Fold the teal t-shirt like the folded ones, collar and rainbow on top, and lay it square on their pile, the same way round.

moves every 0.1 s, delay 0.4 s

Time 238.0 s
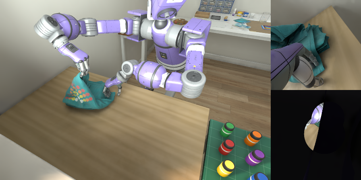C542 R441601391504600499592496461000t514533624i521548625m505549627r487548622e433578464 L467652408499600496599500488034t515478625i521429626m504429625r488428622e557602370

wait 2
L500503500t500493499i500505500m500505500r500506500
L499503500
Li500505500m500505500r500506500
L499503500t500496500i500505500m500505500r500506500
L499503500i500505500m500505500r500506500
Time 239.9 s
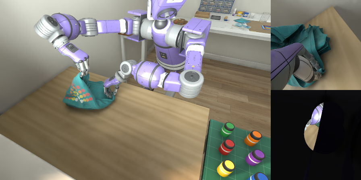C542 R441601391504600499592496461000t514533624i521548625m505549627r487548622e433578464 L465652409499600496599501488001t515462624i521447626m504447626r487451622e555602370

Lt502478491i498514495m500506497
Lt504466483i498521490m501511494
Lt504463481i498523489m501511494
hold
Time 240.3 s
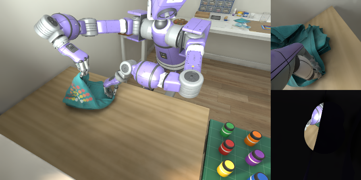C542 R441601391504600499592496461000t514533624i521548625m505549627r487548622e433578464 L465652409499600496599500488000t515462626i521448626m504451626r487453622e555602371

Lt504463481
hold
hold
L501500501500500500500
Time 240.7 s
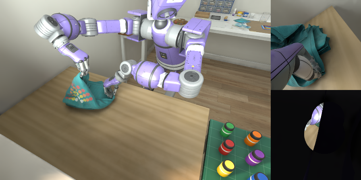C542 R441601391504600499592496461000t514533624i521548625m505549627r487548622e433578464 L465652409499600496599500488000t516462625i521450626m506451626r487453622e555602371

L502497502500500501500
L502494502
L501491502499500502500
L501488503498500502500
L501488504498500502500
L500488504499500503500
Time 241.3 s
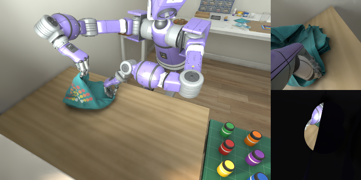C542 R441601391504600499592496461000t514533624i521548625m505549627r487548622e433578464 L465652409499600496599501488000t516462625i522450626m506451626r487453622e556602370

L500487504499500503500
L499486504498500503500
L498486504498500503500
L497485506498500503500
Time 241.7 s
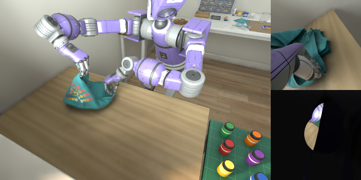C542 R441601391504600499592496461000t514533624i521548625m505549627r487548622e433578464 L466647411495600494599504488000t516462625i522450626m506451626r487453622e556600370

L495485506497500503500
L494486507497500504500
L493487508497500504500e492493502
L492490508497499504500e490492503
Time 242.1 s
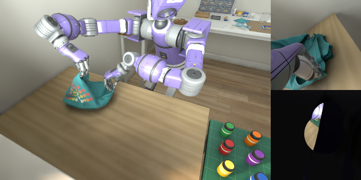C542 R441601391504600499592496461000t514533624i521548625m505549627r487548622e433578464 L465641412491599491599508488000t516462625i522450626m506451626r487453622e555598370

L491492508497499504500e490495503
L491494507498500504500
L491495506498500504500
L491497506498499503500
